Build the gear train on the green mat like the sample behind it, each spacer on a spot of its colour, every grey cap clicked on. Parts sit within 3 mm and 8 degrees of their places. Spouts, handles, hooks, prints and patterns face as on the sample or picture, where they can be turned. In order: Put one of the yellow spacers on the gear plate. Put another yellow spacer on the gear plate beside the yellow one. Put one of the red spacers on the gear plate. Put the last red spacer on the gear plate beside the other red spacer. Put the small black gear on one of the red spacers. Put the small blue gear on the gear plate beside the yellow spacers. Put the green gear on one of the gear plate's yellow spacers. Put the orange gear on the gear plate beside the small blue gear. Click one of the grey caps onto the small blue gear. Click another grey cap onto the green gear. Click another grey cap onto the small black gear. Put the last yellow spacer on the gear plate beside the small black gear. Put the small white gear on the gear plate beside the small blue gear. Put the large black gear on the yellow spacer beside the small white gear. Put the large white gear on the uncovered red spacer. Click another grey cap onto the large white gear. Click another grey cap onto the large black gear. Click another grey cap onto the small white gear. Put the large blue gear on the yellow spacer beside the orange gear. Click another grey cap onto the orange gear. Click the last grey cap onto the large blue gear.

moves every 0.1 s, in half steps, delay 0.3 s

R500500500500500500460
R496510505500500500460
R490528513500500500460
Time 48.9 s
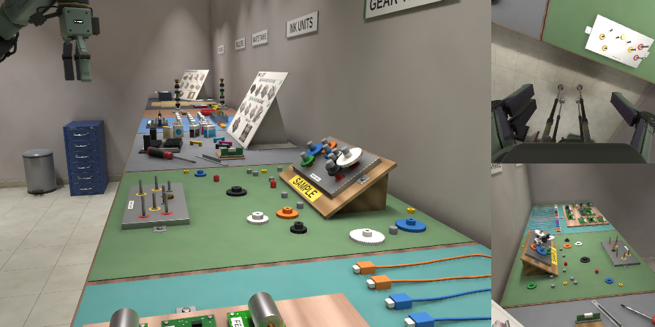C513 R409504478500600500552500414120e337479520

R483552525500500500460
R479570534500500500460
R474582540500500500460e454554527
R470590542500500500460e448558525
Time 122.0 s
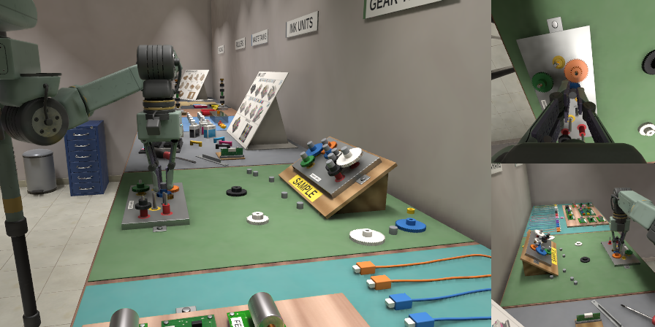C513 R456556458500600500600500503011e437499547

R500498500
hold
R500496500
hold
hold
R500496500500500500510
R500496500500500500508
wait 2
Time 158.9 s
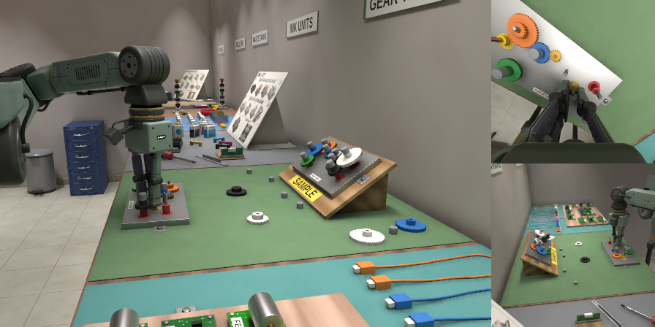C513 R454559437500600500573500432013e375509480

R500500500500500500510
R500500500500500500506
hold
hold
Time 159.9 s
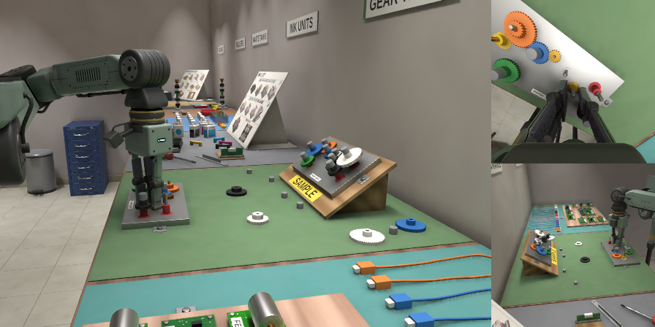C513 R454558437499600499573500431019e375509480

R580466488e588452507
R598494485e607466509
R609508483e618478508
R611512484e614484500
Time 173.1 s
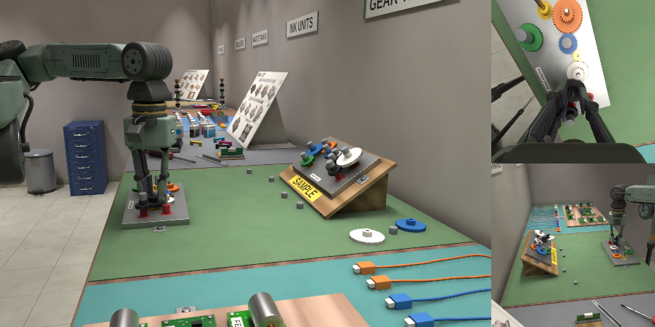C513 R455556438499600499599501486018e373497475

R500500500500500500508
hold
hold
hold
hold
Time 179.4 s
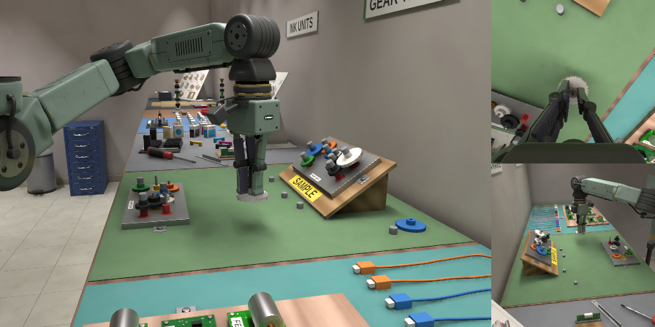C513 R497546423500600500560499420013e423497478

R392482528e390512506
R409496523e405520502
R431510517
R463516509
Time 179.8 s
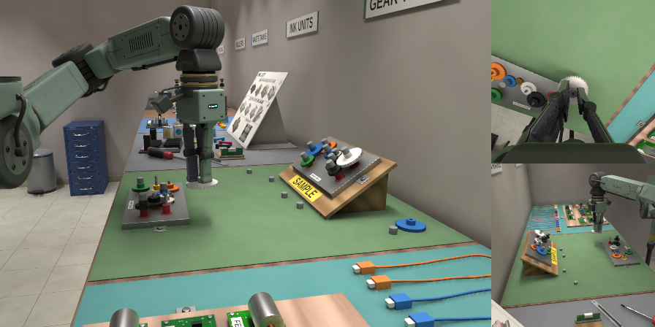C513 R472542429501600500560499420013e400499481

R486518502
hold
hold
hold
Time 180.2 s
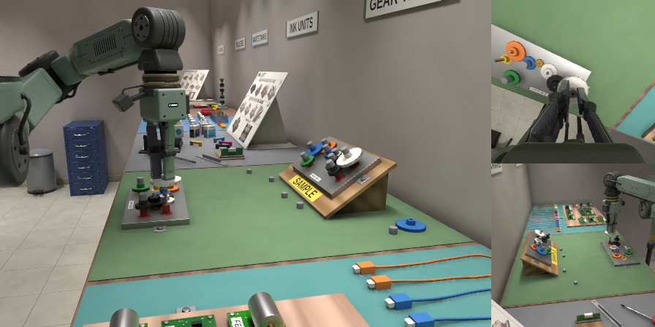C513 R462544431500600499560500420013e390503482

hold
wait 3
R500514503
R500528503
R500534503
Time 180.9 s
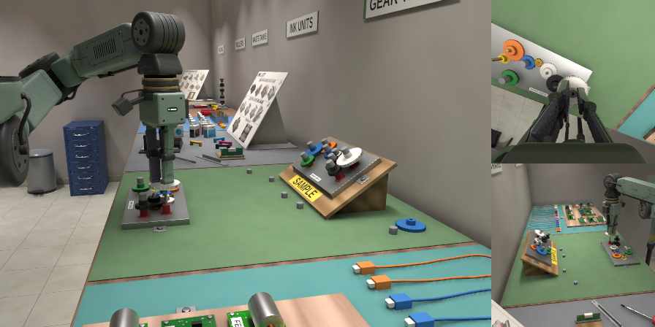C513 R463545431499600499560500420013e390503482

R500532500
R500528500
R500524500
R500514500
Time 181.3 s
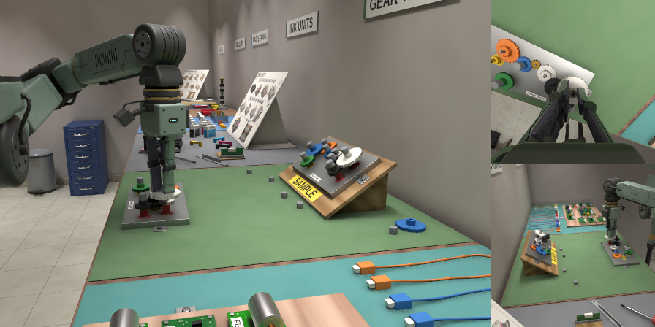C513 R463551432499600499560500420013e390507483

hold
hold
R500502500500500500510
R500502500500500500508
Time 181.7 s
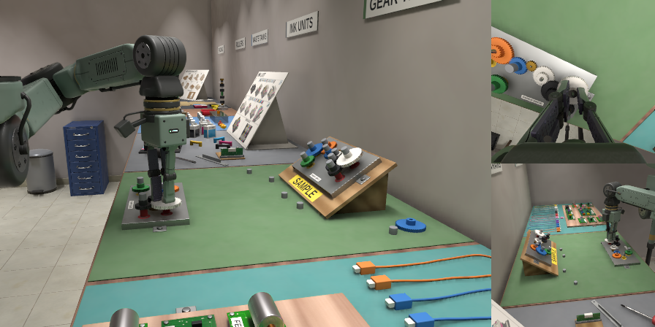C513 R463554432499600499560500420013e390509483

hold
hold
hold
hold
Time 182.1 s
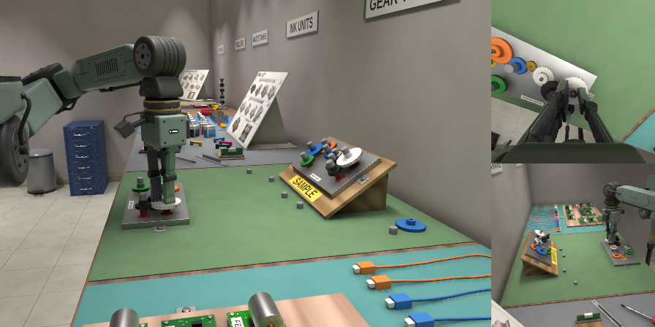C513 R463554432499600499560500420021e390509483

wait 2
R500478500
R507458501500500500503
R542458495500498500500e542462497
R578472487
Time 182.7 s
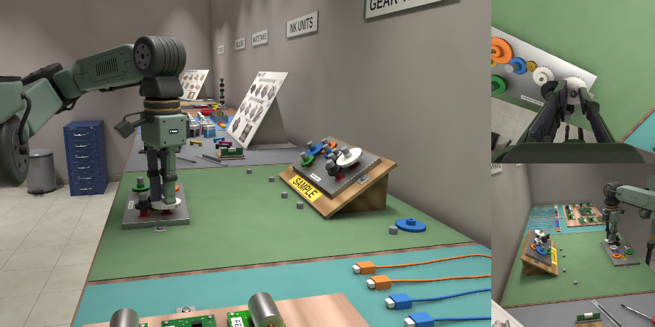C513 R463551432500600499560500420021e390508483

R605488482500498500500
R607500482500498500500
R610506482500496500500
R610508482
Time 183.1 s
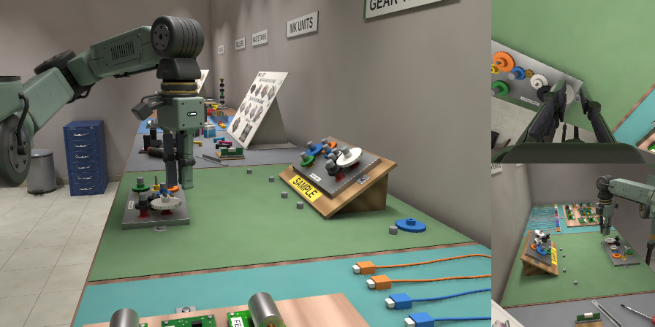C513 R476546430499600499561500421024e405501482

R609508483500498497500
R609508483500498497500
R612508483
R610508482501496498500
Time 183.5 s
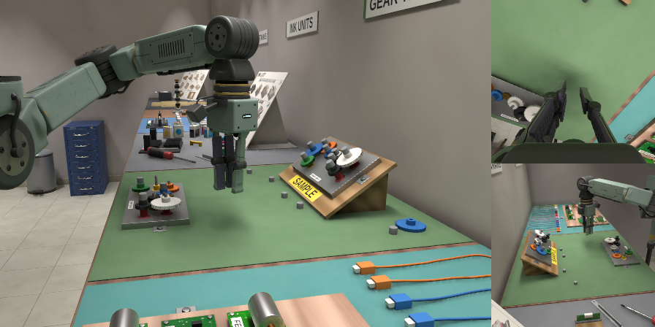C513 R499547426498600499563500422024e427499478

R612508483
R612508483
R609508483500498497500
R609508483500496497500
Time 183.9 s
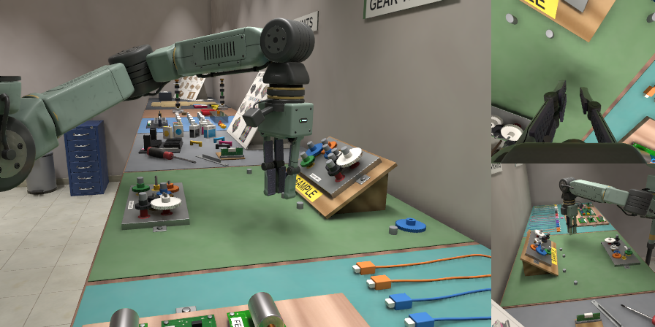C513 R522549422498600499564501423024e447499470

R611510484
R609510483502498497500
R601514484502498497500
R592518485
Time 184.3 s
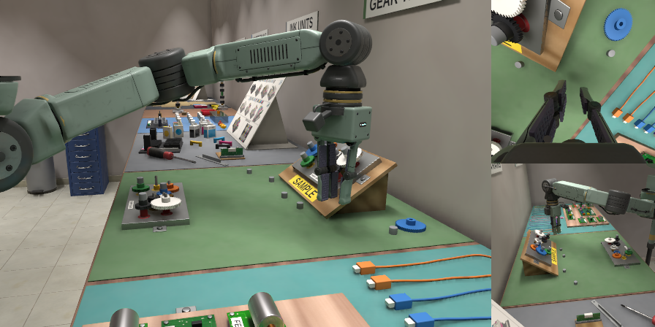C513 R545550418498600498566500425024e465502457

R559524492501498498500
R528526496
R510518500
hold
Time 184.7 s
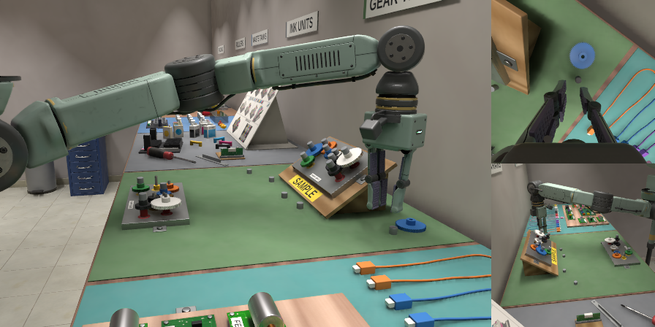C513 R563554415498600499567501425024e478505441

hold
hold
hold
R498518499
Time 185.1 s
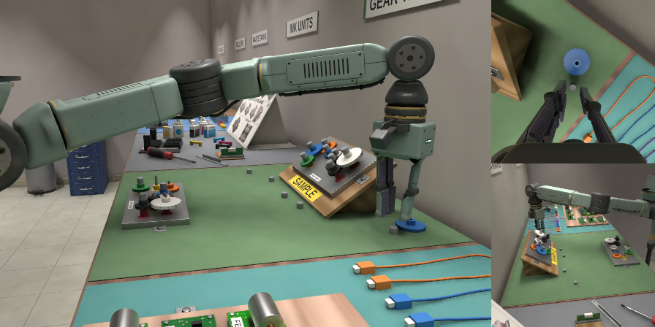C513 R564556415499600500567500426024e479506441

R500534497500500500495
R501536498
R501526498
R500512500
hold
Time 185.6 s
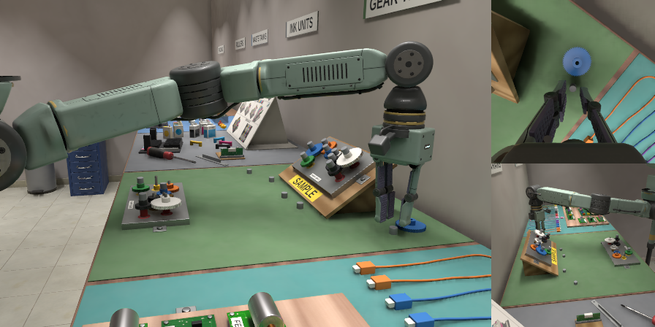C513 R564560414499600500567500426022e479509442

hold
R500500500498500499481
hold
R500500500500500500500
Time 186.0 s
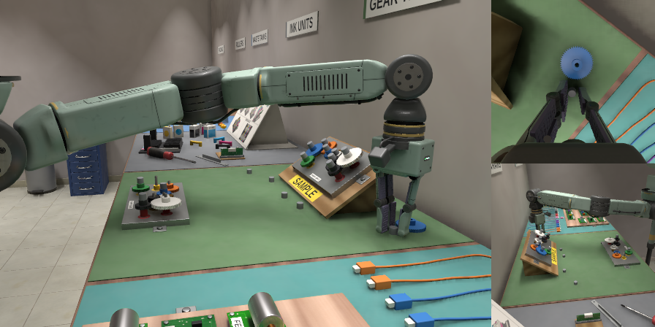C513 R564563414499600500567500426019e479509442

hold
hold
hold
hold
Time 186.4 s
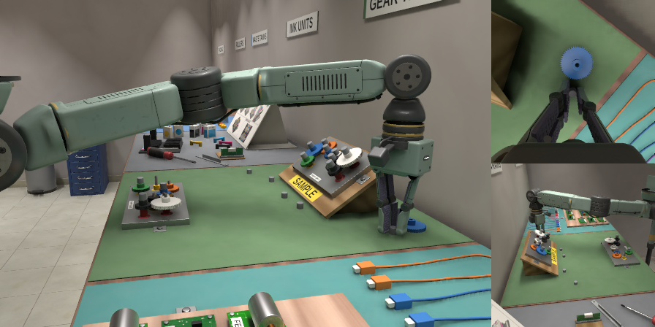C513 R564563414499600499567500426011e479510442

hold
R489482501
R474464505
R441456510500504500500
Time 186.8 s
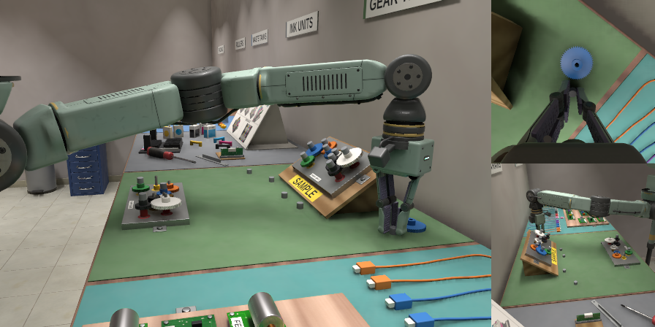C513 R564563414499600499567500426011e479510442

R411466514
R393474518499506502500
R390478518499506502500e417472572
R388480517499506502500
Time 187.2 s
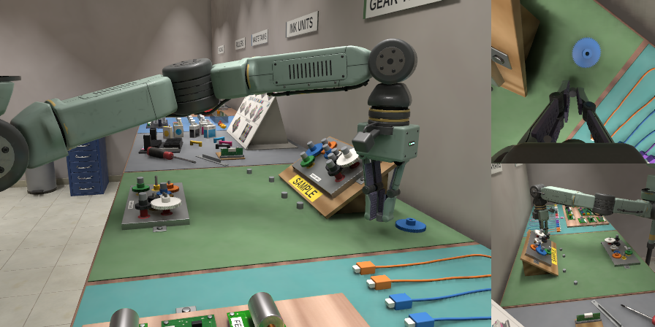C513 R553555416500600500566500424012e470505452

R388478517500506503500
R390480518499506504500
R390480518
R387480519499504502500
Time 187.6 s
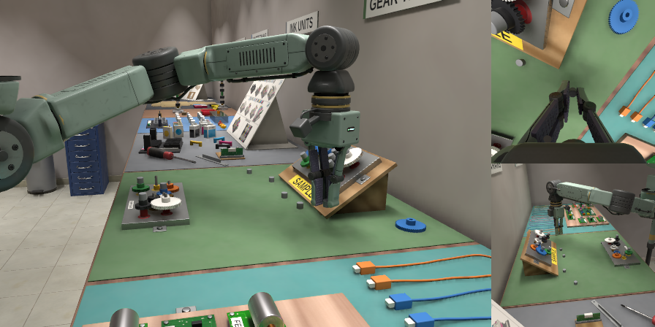C513 R527550421501600500562500421011e452499467

R385478518499506502500
R388480517499506504500
R390480518499506504500
R387480519499506502500
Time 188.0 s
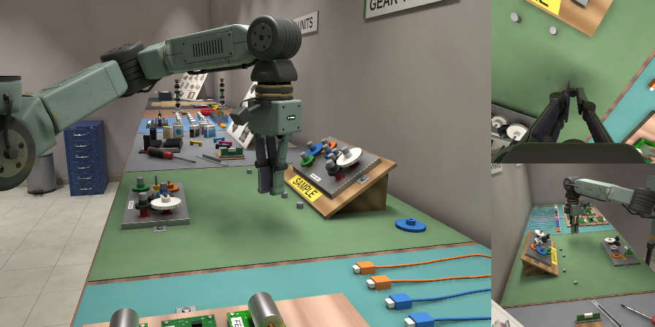C513 R506546424501600500559499420011e432497476

R388480517499506502500
R390480518500506503500
R393482518500506503500e398512505
R409496516e404506497
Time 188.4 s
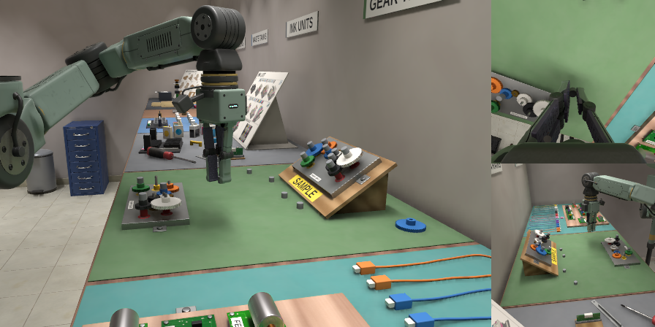C513 R480542429501600500555499417011e411498481

R429508511498504503500e411490487
R461516505e446488488
R486516502
R497512500
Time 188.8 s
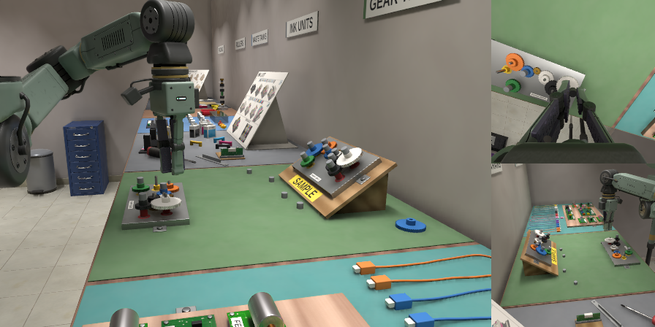C513 R464541431500600500553500415011e391499481

hold
hold
hold
hold
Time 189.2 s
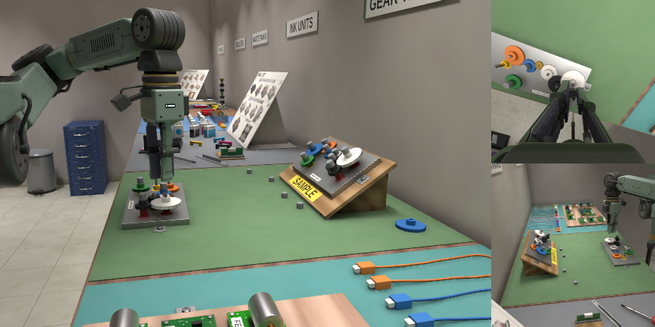C513 R462543432499600499553500415011e388499480

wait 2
R501514498
R501530498
R500536500
R500534500
R500534500
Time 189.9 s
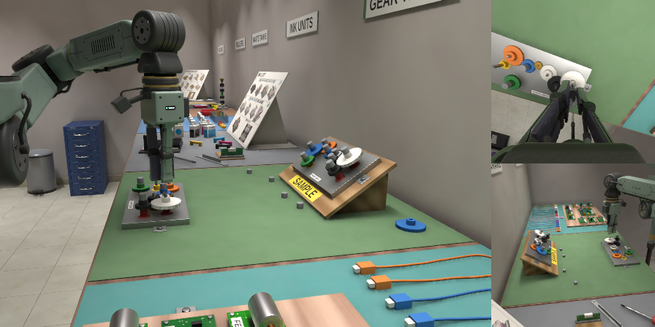C513 R463546432499600499553500415011e388500481

R500534500
R500524500
hold
R498510499
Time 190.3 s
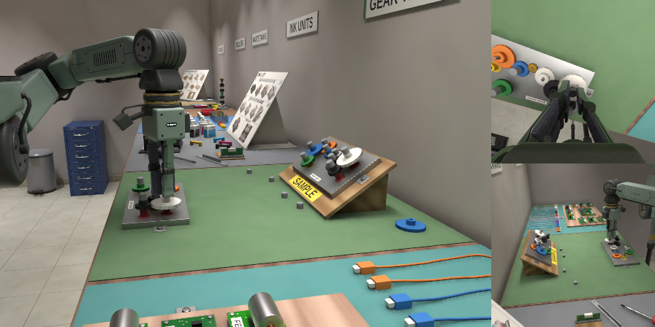C513 R462551432500600499553500415011e388503482

R498502499
R498500499
hold
hold
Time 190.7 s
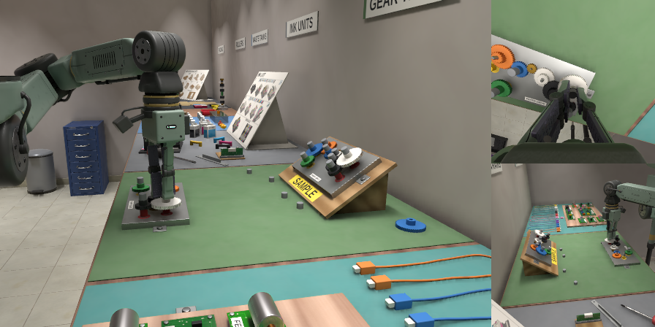C513 R462552432499600499553499415011e388504482

R500498500
R500496500
hold
hold
R500496500500500500510
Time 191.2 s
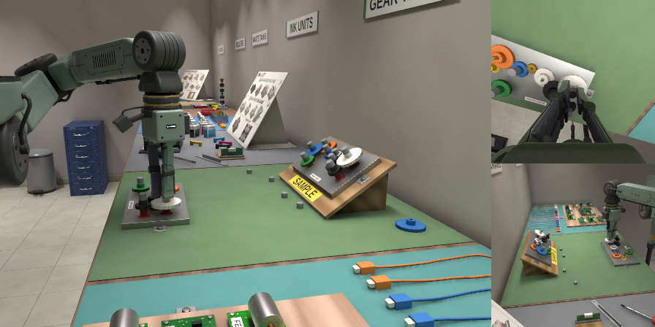C513 R462552432499600499553499415011e388504482

R500496500500500500508
hold
hold
hold
hold
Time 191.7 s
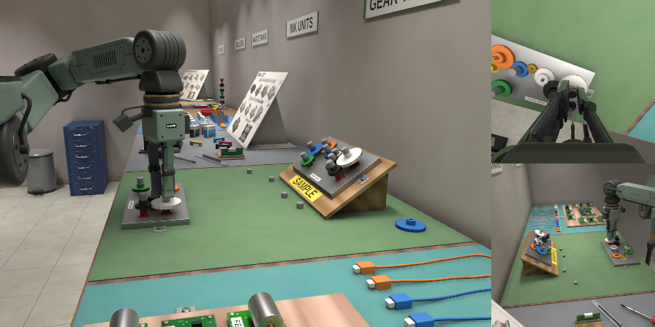C513 R462552432499600499553499415018e388504482

R503480500500500500505
R513464503
R547468511e540472498
R583486521
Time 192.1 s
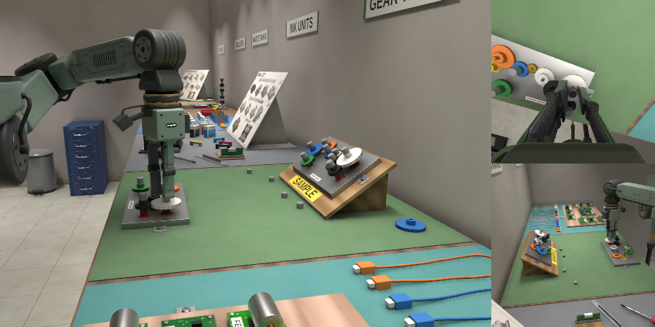C513 R463550432499600499553499415019e388503481

R603500527
R606508526
R603512527
R606514526
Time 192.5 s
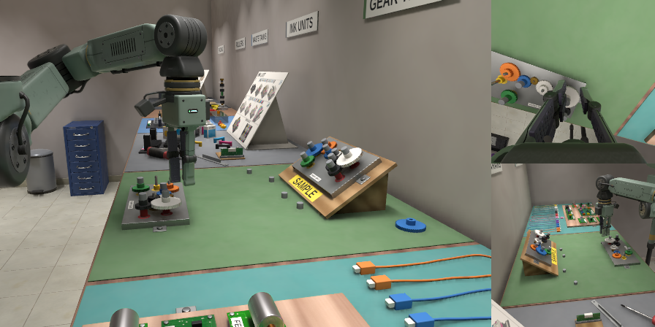C513 R477546435499600499553499415024e401499481

R606514526
R606512526e582502485
R603512527
R604514525
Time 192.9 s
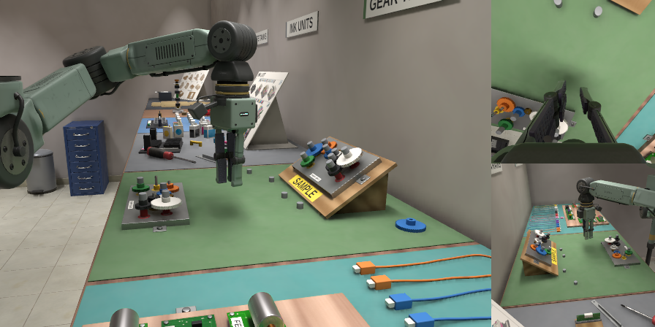C513 R499548440498600498553500415024e420500480

R600520524
R587524522
R555524514
R525524507
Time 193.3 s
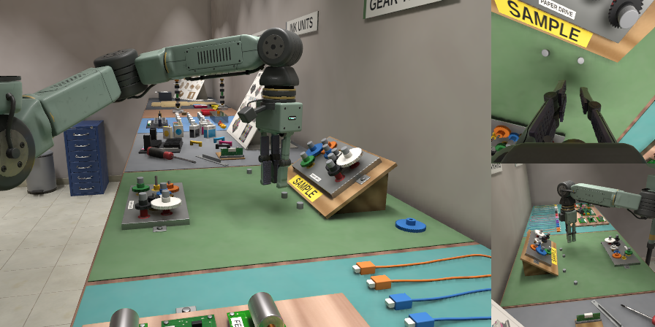C513 R520551445498600498553500415024e437502476

R508516503
hold
hold
hold
